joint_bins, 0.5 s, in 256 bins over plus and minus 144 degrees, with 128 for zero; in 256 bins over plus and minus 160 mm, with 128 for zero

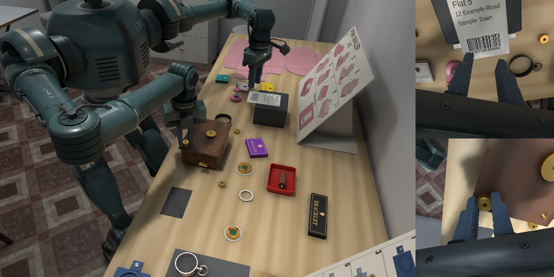R joints 89 15 -91 113 -92 89 135, 333 13 83, 0 0 -100, 60 80 0, 18. L joints 81 85 -73 125 -86 97 42, 339 357 134, 1 -1 -100, 4 -100 1, 30. Torso joints 329. Base. Camera 804 -472 646, -48 60 -63, 77 64 2

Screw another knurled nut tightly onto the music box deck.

128 128 128 128 128 128 151 20 128 128 128 128 128 128 128 69 128 128 128 128
